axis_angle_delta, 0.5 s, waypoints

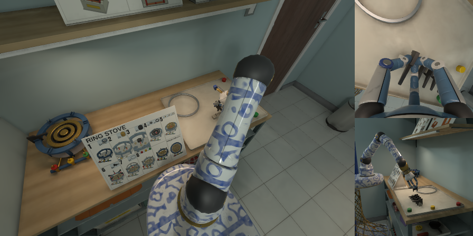R 465 -406 911, 45 -1 -89, -3 -100 0, 3, tips 0 -13 146, 5 5 144, -6 5 144. Base. Camera 7 116 1600, 55 -28 -79, -46 -89 0

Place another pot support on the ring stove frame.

position: 6.6 9.8 1.8; rotation: 0.70 0.62 0.35 0.1; gripper: 0.6; thumb: 0.0 1.9 -1.2; index: -1.7 -1.3 -1.5; middle: 1.6 -1.1 -1.3
base: 0.0 0.0 0.0
